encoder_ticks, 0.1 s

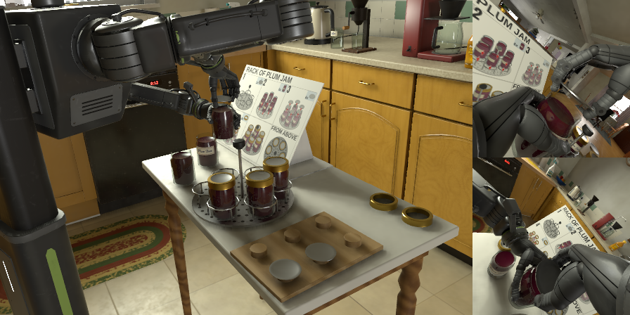R joints 98 38 -105 126 52 -69 83, 465 -56 230, 0 1 -100, 97 26 0, 50, tips 13 7 104, 17 70 105, 3 69 105, -10 64 102, -23 65 92. L joints 57 29 -85 79 -18 41 158, 461 -65 176, -64 -76 -14, -77 64 1, 62, tips 13 -2 105, 17 -80 107, 3 -72 106, -11 -74 103, -23 -76 91. Torso joints 730. Base. Camera -354 -848 532, 68 62 -39, 65 -75 -7
3166,2479,849,3479,2635,1258,2995,50,13,7,104,17,70,105,3,69,105,-10,64,102,-23,65,92,2692,2380,1083,2946,1840,2509,3849,62,13,-2,105,17,-80,107,3,-72,106,-11,-74,103,-23,-76,91,730,0,0,2048

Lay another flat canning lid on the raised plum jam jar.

3165,2478,849,3478,2633,1258,2996,35,12,10,105,18,68,105,3,70,105,-10,64,102,-23,65,92,2694,2381,1082,2949,1839,2506,3851,47,16,-45,99,17,-63,109,3,-59,103,-10,-69,102,-23,-75,91,730,0,0,2048
